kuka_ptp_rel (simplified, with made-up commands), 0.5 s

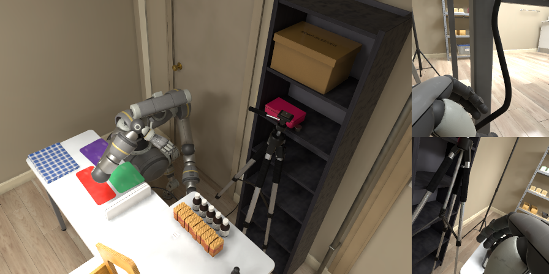R joints 121 58 -23 139 -95 90 -112, 595 -140 1052, 14 44 -89, 96 17 24, 53, tips 12 6 105, 18 72 105, 3 72 105, -10 73 102, -23 74 92. L joints 63 2 -42 61 18 -6 42, 718 -109 459, 16 -70 -70, -98 -1 -22, 26, tips 13 -19 104, 18 -57 106, 4 -58 105, -10 -58 102, -23 -61 92. Torso joints 37. Camera 1652 -919 2293, -53 53 -66, 67 74 4

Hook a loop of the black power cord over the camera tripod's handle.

R: GRIP(52.6)
L: PTP_REL {A1 0.29, A2 -0.47, A3 -0.10, A4 -1.07, A5 -0.02, A6 0.55, A7 -0.07}
L: GRIP(9.8)
L: SET_thumb({thumb_x 0.1, thumb_y -5.5, thumb_z 0.1})
L: SET_index({index_x 0.0, index_y 8.9, index_z 0.2})
L: SET_middle({middle_x 0.0, middle_y 7.7, middle_z 0.1})
L: SET_ring({ring_x 0.0, ring_y 7.7, ring_z 0.0})
L: SET_little({little_x 0.0, little_y 8.0, little_z 0.0})
